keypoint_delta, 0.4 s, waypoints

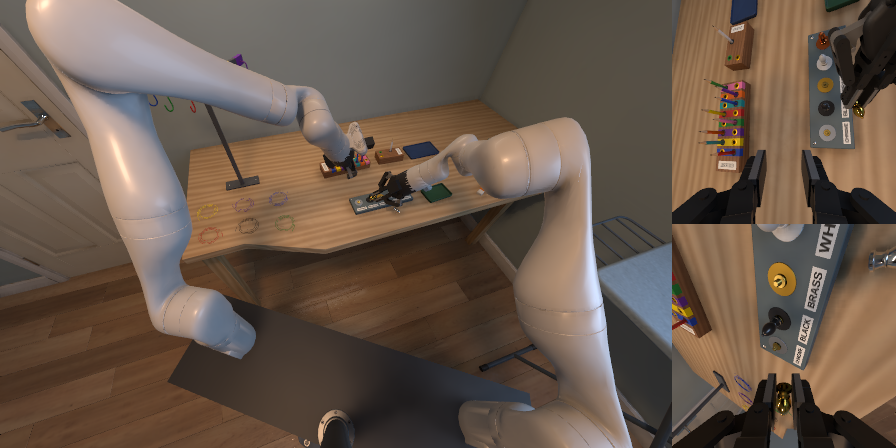R 157 620 582, -60 76 25, 32 52 -79, 13. L 51 511 613, 31 82 48, 29 40 -87, 31. Camera 717, 0 81 59, 100 0 0

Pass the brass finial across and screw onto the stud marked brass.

R521507501481476501463461518 L523508495519489507493503499
